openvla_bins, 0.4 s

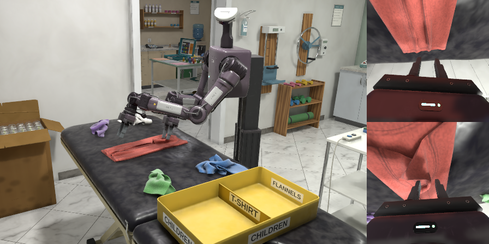R -103 88 1957, -29 96 1, 55 17 -82, 37. L -338 70 1779, -38 92 -1, 46 18 -87, 34. Base. Camera 1576, 2 -95 -31

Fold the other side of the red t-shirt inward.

126 140 131 134 129 120 85 128 128 128 128 128 128 79 128 128 128
